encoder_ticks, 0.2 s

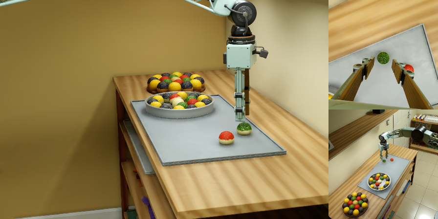R joints 5 74 41 0 64 25, 1118 -97 91, 3 0 -100, -50 -87 -1, 63. Torso joints 274. Base. Camera 520 -1830 630, 18 94 -28, 98 -19 -2
2106,2885,2513,2047,2776,2332,63,274,0,0,2048

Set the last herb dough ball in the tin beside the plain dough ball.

2106,2902,2507,2047,2764,2333,63,274,0,0,2048
